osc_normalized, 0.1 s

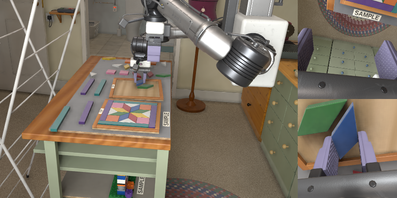R 474 -64 900, 0 0 -100, 100 2 0, 32. L 419 368 1156, 0 0 -100, 0 -100 0, 94. Base. Camera 431 1311 1419, 0 -91 -41, -100 -2 5

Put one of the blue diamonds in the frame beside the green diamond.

[0.000, 0.000, -0.017, 0.000, 0.000, 0.000, 0.35, 0.000, 0.000, 0.000, 0.000, 0.000, 0.000, -1.00, 0.000, 0.000, 0.000]
